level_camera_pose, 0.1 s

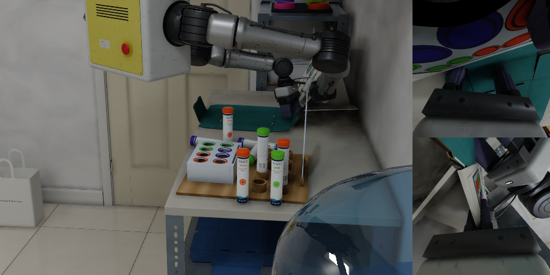R 387 546 2029, -2 26 97, -88 -46 11, 3. L 319 641 2073, 21 97 -14, -55 -1 -84, 58. Base. Camera 1528, 0 34 94, 100 0 0
R597637757498526597412454511003 L580660768521597486445499416058 B500500500

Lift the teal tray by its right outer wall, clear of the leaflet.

R598637758501528596412455514000 L579661766521597485444499417055
